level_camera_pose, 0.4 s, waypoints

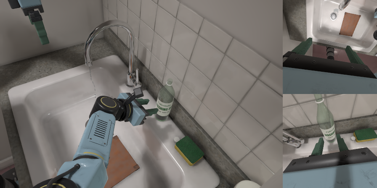R 70 569 430, 70 51 51, 60 -3 -80, 42. L -283 339 526, 0 100 0, 54 0 -84, 110. Camera 709, 5 76 65, 100 -7 0
R518642358570551551560497420042 L429585382500600500554500416110

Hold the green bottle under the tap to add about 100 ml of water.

R535653372569551551560498420092
